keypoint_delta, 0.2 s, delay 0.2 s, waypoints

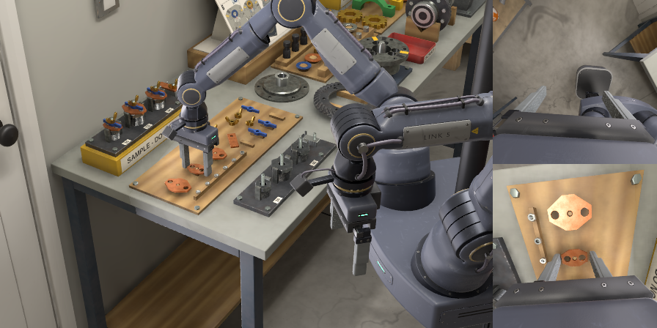R -141 1183 1665, 0 100 0, -84 0 54, 56. L 156 901 1040, 0 100 0, -21 0 98, 110. Base. Camera 1210, -1 58 82, 100 1 0

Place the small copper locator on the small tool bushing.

R500499500466501521533500478 L501499500 B500500500
